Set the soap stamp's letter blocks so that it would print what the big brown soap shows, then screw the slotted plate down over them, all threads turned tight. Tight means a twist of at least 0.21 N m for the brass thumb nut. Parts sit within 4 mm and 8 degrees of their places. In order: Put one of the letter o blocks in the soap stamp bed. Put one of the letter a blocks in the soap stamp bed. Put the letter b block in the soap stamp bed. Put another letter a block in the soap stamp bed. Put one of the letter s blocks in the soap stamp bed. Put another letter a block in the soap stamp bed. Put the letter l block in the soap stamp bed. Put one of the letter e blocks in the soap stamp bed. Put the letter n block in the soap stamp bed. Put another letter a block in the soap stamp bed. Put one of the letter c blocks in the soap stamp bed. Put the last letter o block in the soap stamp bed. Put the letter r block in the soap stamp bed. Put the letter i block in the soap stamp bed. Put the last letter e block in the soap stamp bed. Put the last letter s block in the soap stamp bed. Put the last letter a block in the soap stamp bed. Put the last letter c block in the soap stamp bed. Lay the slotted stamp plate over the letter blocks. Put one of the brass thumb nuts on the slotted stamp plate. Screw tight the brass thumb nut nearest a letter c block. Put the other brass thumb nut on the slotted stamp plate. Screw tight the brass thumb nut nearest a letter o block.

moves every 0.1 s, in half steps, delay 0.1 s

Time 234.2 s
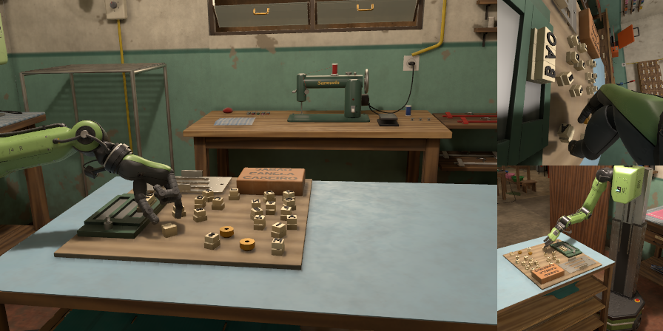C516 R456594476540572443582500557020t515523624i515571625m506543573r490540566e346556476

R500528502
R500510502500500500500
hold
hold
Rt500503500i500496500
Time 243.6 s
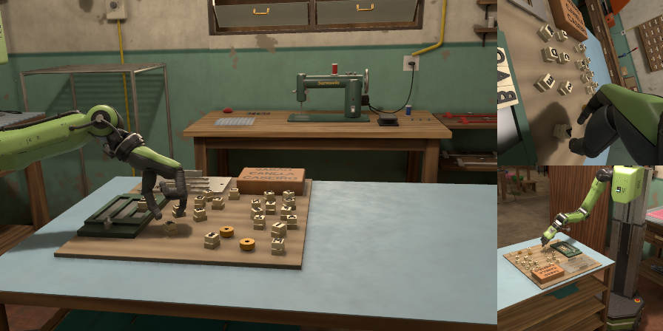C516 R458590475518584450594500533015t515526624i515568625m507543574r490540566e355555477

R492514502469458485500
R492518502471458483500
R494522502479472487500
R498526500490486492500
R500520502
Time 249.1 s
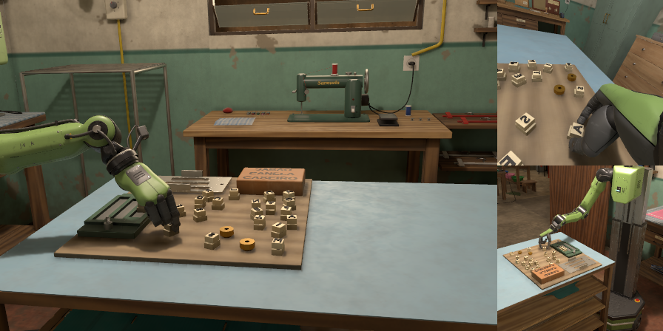C516 R458595474524595520565500424014t515526624i515568625m506543574r490540566e356553473

R504480502486488511500
R506478504477472521500
R508484508467454528500
R506494508461442530500
R504498508457434526500
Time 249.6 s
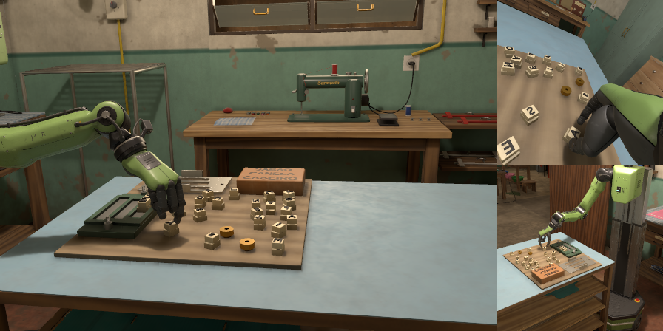C516 R458591475503600501585498447014t515526624i515568625m506543574r490540566e363553476

R500498508457430520500
R498500508457428512500
R496502510456428506500
R496502510456430500500
R494502508458436496500
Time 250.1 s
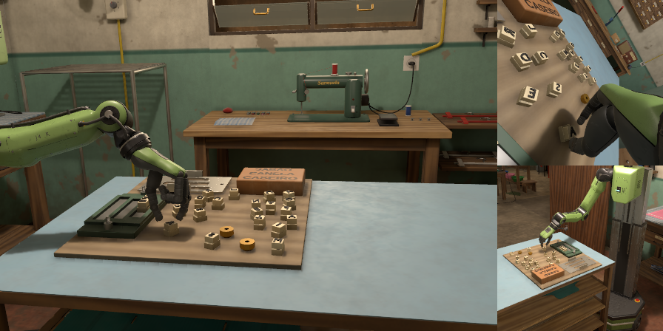C516 R458591475508591458599499516014t515526624i515568625m506543574r490540566e360554478

R496502504472458497500
hold
R500500502498498500500
hold
R500500500498498498500
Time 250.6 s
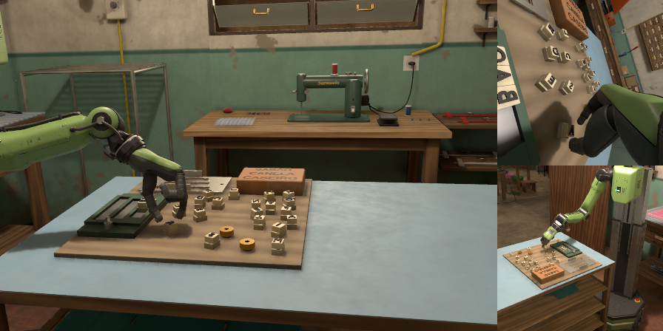C516 R458591475514587452596500528014t515526624i515568625m506543574r490540566e357555478

R498502502488482495500
R496506502475466489500
R496510504469458485500
R496512502469460483500
R496520502479472487500
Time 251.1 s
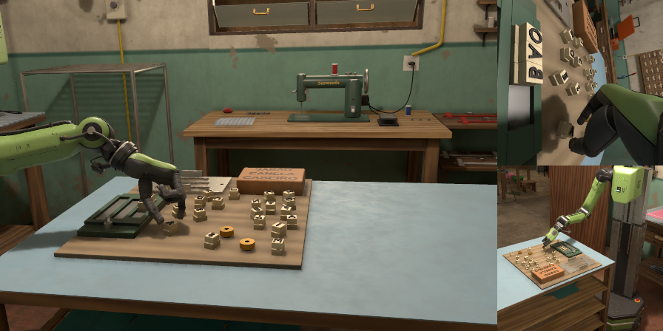C516 R458592476537573443584500554014t515526624i515568625m506543574r490540566e349556476

R498526500490486494500
R500518502498494498500
hold
R498500500500500500500
hold
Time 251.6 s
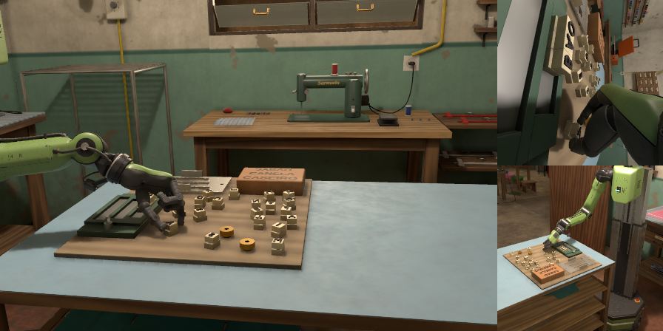C516 R458595476543569442580500560014t515526624i515568625m506543574r490540566e347556476

R500500500
hold
Rt500505500i500496500
hold
Rt500505500i500496500
Rt500504500i500496500
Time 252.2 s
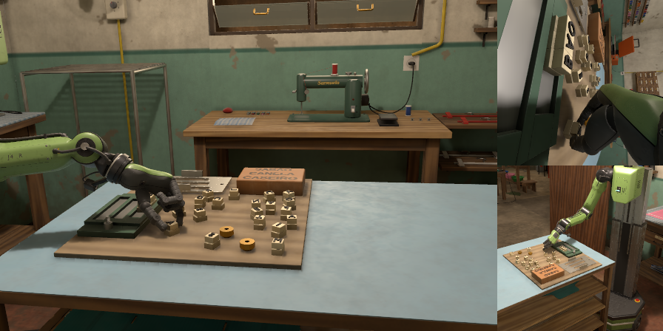C516 R458595476543569442580500560009t515530624i516564625m506543574r490540566e347556476

Rt500502500i500498500
Rt500502499i500497499m500500499r500500499
Rm500500498r500500498
Rt500504499i500496499m500500497
Rr500500498
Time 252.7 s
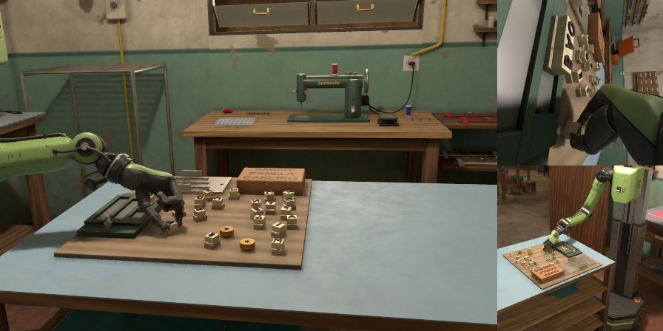C516 R458595476543569442580500560008t515531624i515563625m506543572r490540564e347556476

hold
hold
R504498500514518509500
R506498500529538517500
R508496498535546518500
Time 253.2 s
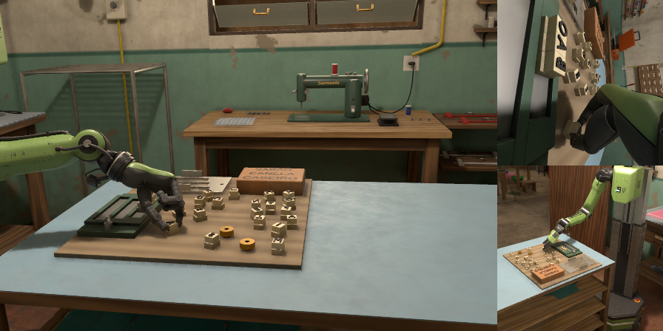C516 R458595476531577445587499549007t515531624i515563625m506543571r490540563e351556478

R508498498535548516500
R506498496535550512500
R504498494534552508500
R504498494534552504500
R504498494532552500500
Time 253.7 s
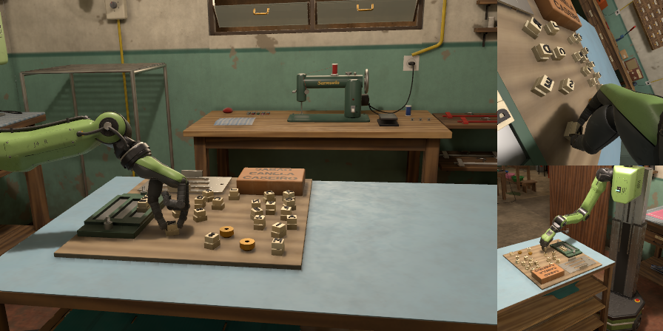C516 R459595475502594466600500504007t514531624i515563625m506543571r490540563e361554479

R502498494532552496500
R502500492532552494500
R500500492530552493500
R500500494529552489500
R498500494531552484500
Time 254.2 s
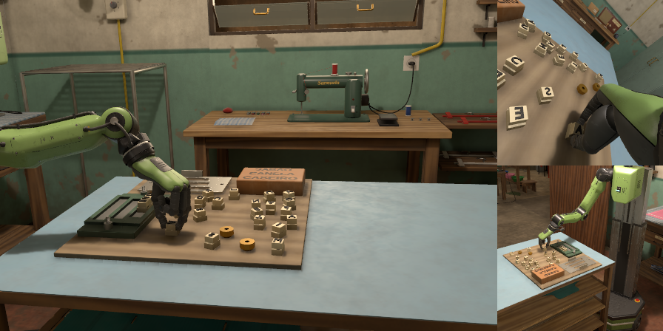C516 R459595475498600495590500457007t514531624i515563625m506543571r490540563e364553478

R496500494527548483500
R496500496518530489500
hold
hold
hold
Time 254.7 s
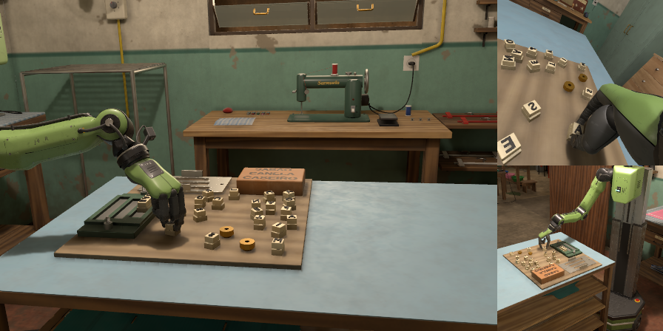C516 R459595475507599508578500438007t514531624i515563625m506543571r490540563e362553477

Rt501502500i500498500
Rt500501500i500500501
Rt500498500i500501500
Rt500497500i500503500
Rt500496500i500504499
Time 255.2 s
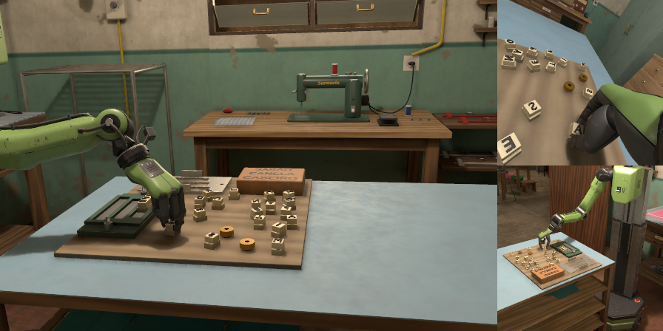C516 R459595475507599508578500438010t514529625i515565626m506543571r490540563e362553477

Rt500496500
Rm500500502r500500502
hold
Rm500500502r500500502
Rt501500500m500500502
R500496500r500500501
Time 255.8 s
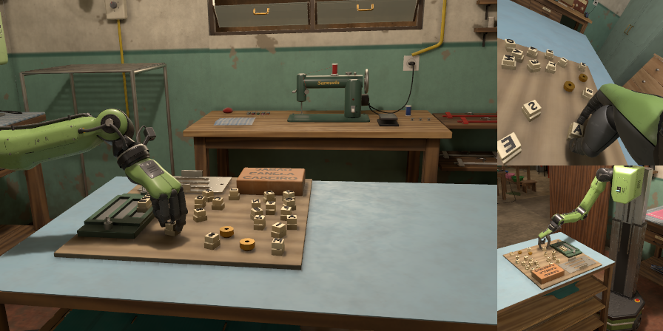C516 R459595475506599508578500438015t514526625i515568625m506543573r490540565e362553477

R500490500
R502482502492490504500
R502476504481472511500
R504478504481470513500
R502488504490484508500
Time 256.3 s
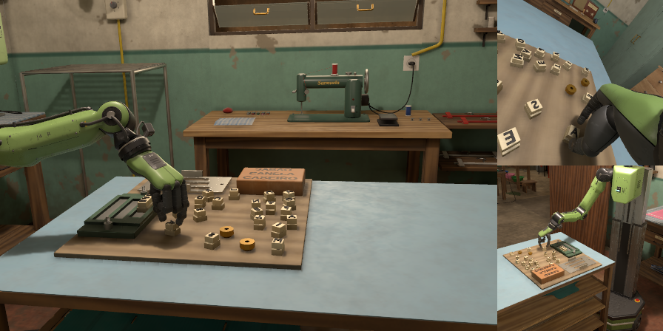C516 R459591475500600499587499450015t515526625i515568625m506543574r490540566e364552477

hold
R498500500500500500500
R500500500
R500510500502502498500
R502526500506506498500
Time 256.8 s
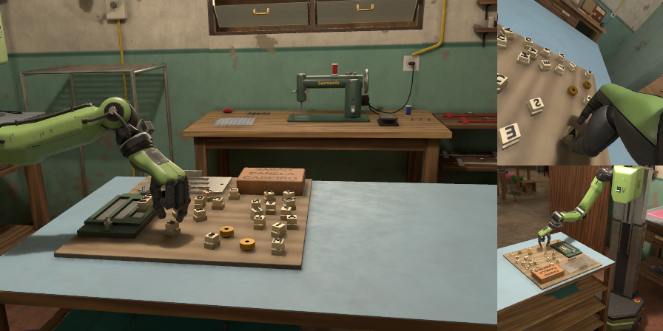C516 R459591475499600498587500451015t515526625i515568625m506543574r490540566e364552477

R500528500506506498500
R500514500
hold
hold
Rt500505500i500496500
Rt500506500
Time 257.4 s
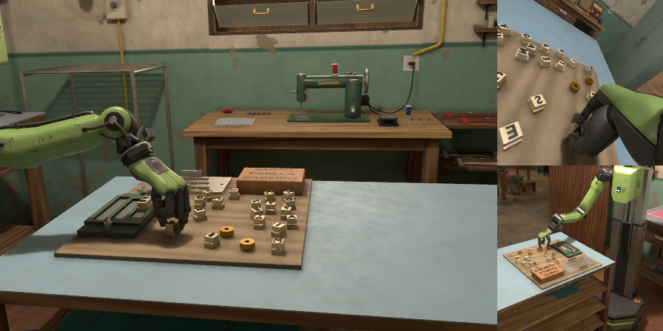C516 R459595475500600501586500449015t515526625i515568625m506543574r490540566e364553478

Rt500506500i500495500
Rt500505500i500495500
Rt500505500i500495500
Rt500503499i500497499
Rm500500498r500500498
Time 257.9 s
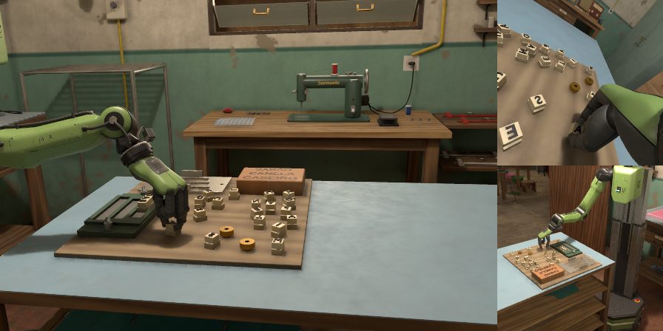C516 R459595475500600501586500449007t515532625i515564626m506543574r490540566e364553478

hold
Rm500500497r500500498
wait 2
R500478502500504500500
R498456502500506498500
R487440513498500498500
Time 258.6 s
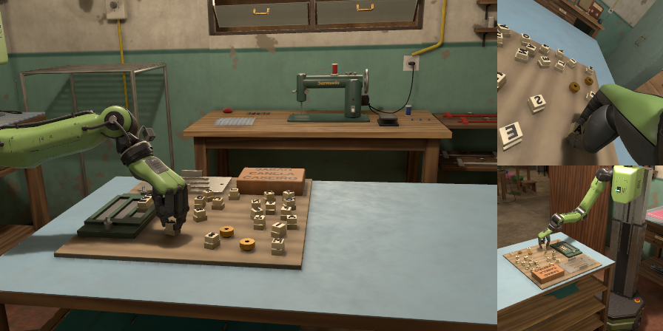C516 R459592475501600501585500447007t515532625i515564625m506543571r490540564e364552477

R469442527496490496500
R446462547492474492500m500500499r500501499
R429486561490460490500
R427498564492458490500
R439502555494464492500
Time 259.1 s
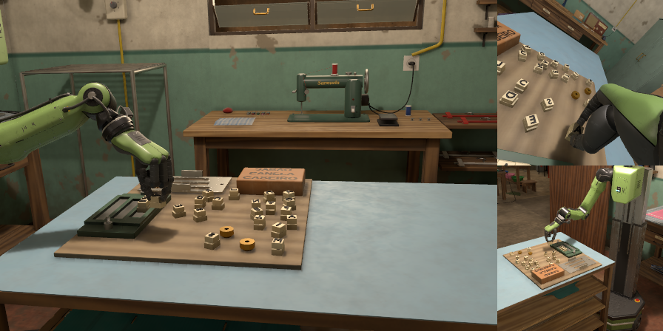C516 R447582485508600495594491466007t515532625i515564625m506543570r490541563e349556475

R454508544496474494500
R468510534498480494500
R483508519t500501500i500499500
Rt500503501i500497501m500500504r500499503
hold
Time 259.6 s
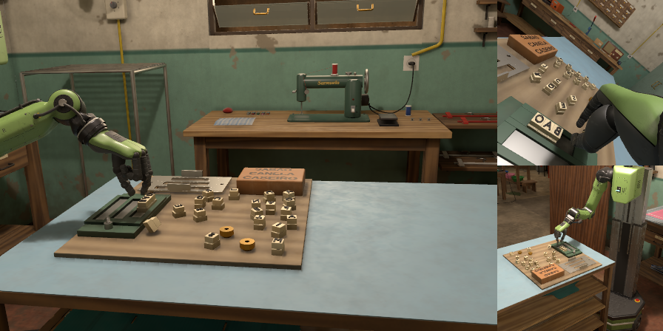C516 R438583493514599494598485484003t515534624i516561625m506543570r490541563e339557477

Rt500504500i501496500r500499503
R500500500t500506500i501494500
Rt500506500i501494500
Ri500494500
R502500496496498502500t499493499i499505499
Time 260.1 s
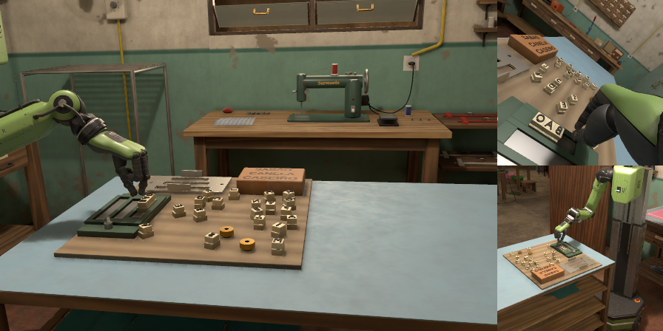C516 R438583493514599494598486484000t515541625i516554626m506543574r490540566e339557477

R511502479484494509500t500486499i499513499
R520504461471486517500i499512499
R528504449461478522500i499508500
R529506443455468522500t500497500
R527508441455462518500
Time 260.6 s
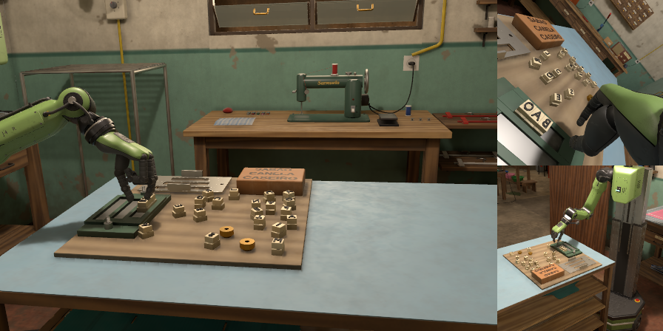C516 R442584484503596473600496499012t515528624i515566625m506543574r490540566e349556476

R521514447459462514500
R512524465472470509500
R505530484486482505500
R502520494494492500500
hold
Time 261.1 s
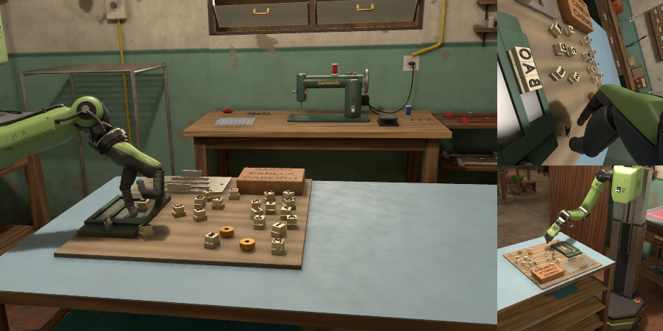C516 R446589473504586450597509524013t515527624i515566625m506543574r490540566e351555474

hold
hold
R496504502488478495500
R494510504476456491500
R490512504469448487500
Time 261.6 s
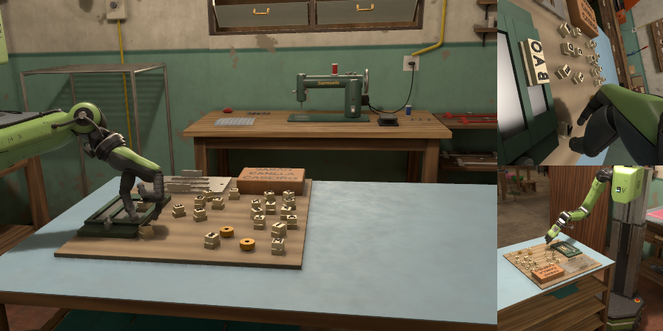C516 R446590473516581444592509538013t515527624i515566625m506543574r490540566e346555473

R492514504471452483500
R494524502481464487500
R496528500490480492500
R498520500496490496500
hold
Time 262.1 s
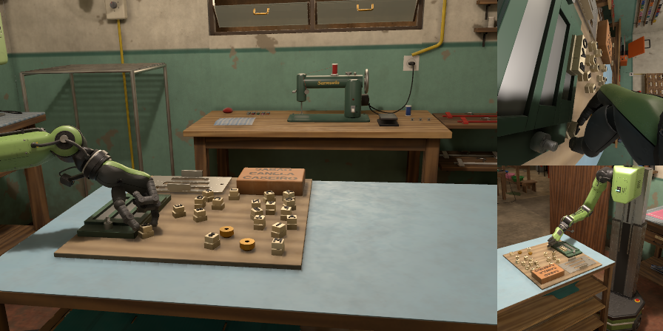C516 R445595473540569440579508561013t515527624i515566625m506543574r490540566e338554471

R500500502500500500500
hold
Rt500505500i500497500
Ri500496500
Rt500505500i501496500
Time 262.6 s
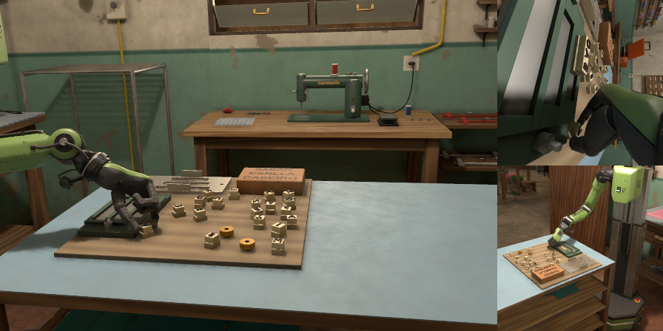C516 R445595474540569440579509561009t515530624i515564625m506543574r490540566e338554471

Rt500499500i500498500
Rt500502499i500497499m500500499r500500499
Rm500500498r500501498
Rt500504499m500500497
Rr500501498
Rm500500498r500500498
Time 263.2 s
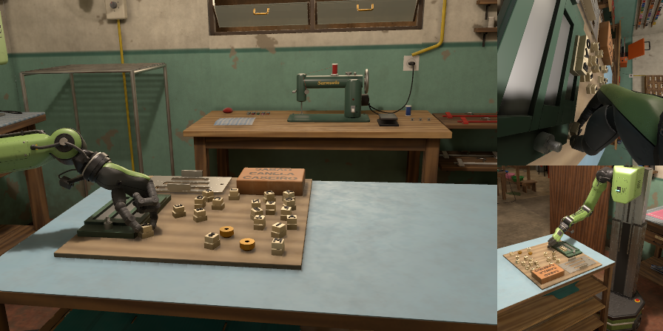C516 R445595474540569440579508561008t515531624i515563625m507543571r490541564e338554471

hold
hold
R500474500500502500500
R504450504500506500500
R527442515500506500500
R547456526
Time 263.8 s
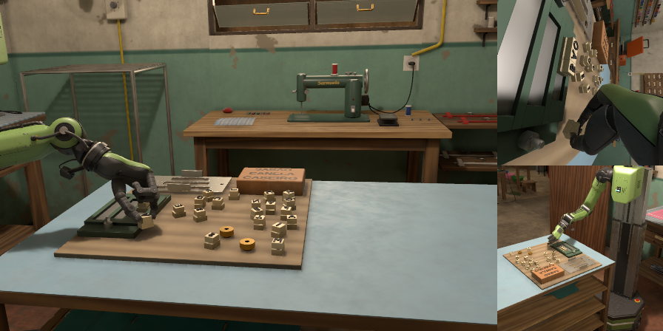C516 R447587475538569439580508559008t515531624i515563625m507544571r490541563e341554471

R545498526500498500500
R531542517500494500500
R512556507500494500500
R502544502500496500500
R498526502500498500500
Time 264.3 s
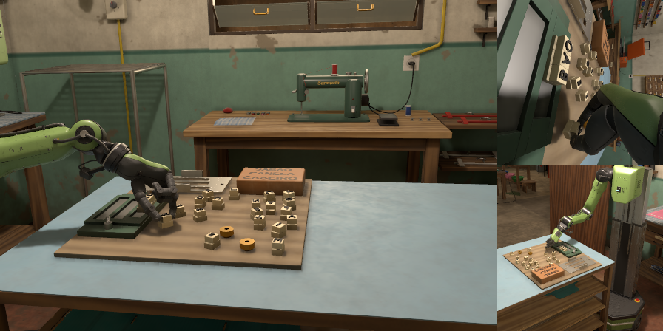C516 R455594479540569440578509561008t515531624i515563625m507544571r490541563e346557478

hold
hold
hold
Rt500502500
R500500500t500501500i500499500
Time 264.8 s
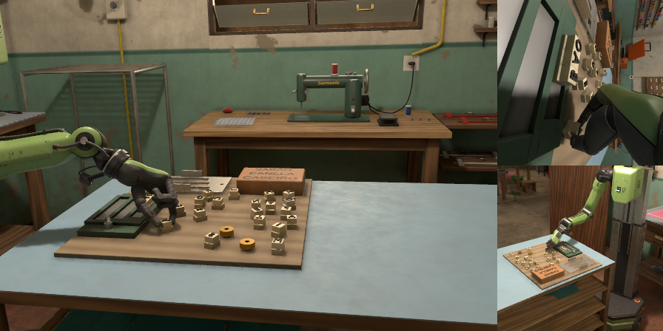C516 R454595479540569440578509562008t515531624i515563625m507544571r490541563e346557479

Rt500499500i500501500
Rt500498500i500502500
Rt500497500i500503500
Ri500503500
Rt500498500m500500501r500500501
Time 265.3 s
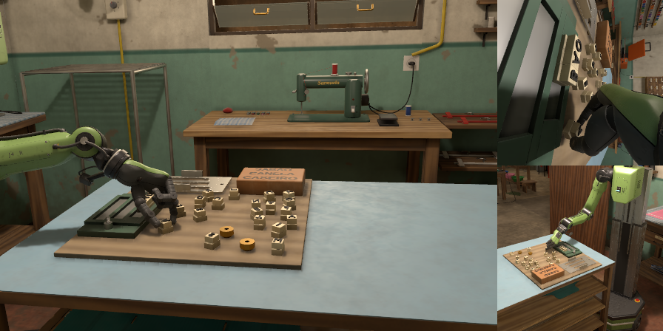C516 R454595479540569440578509562013t515527624i515567625m507543571r490541563e346557479

Ri500502500m500500502r500500502
Rr500500503
Rm500500502
R500498500m500500502
R500492500
R500486500500502500500
R502482500510516506500
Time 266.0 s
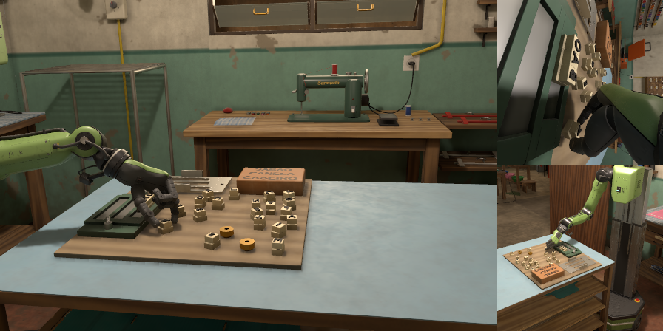C516 R454594479540569440578509562014t515527624i515568625m507543574r490541566e346557478

R506480498525534513500
R510484498535550516500
R510490498541560516500
R508494496543566512500
R506494494540566506500
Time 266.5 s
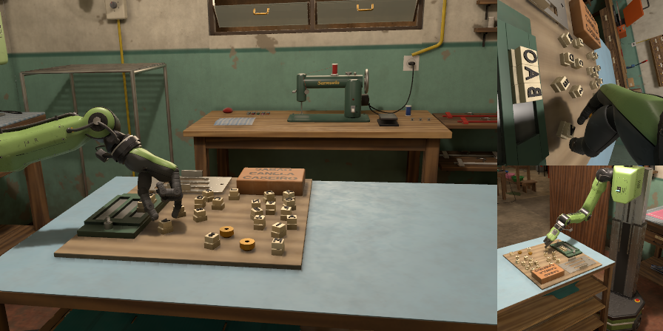C516 R455591479509587452596506529014t515527624i515568625m507543574r490541566e358556480

R504494492540568500500
R502496492538568496500
R502498492538568490500
R500498492537570486500
R498498492537568480500
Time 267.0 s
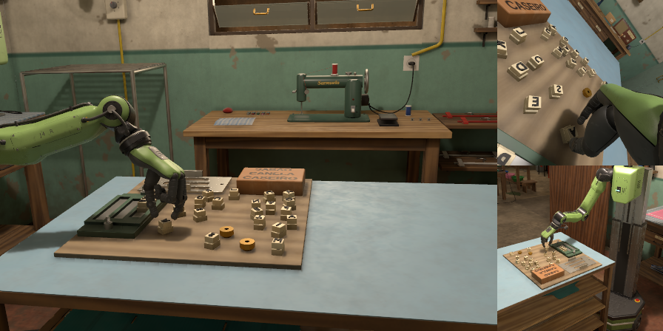C516 R455591478493599488595503468014t515527624i515568625m507543574r490541566e363554479

R496498492537564474500
R492500492538558466500
R490502492536550462500
R494500494525530473500
hold
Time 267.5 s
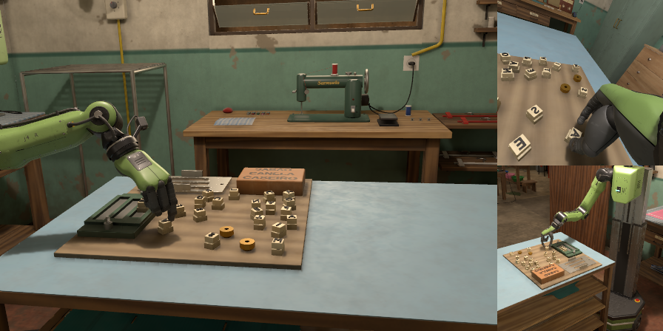C516 R454591477521596519567500426014t515527624i515568625m507543574r490541566e354554473

hold
hold
R500516502500498500500
R498530502500496500500
R498526500500496502500
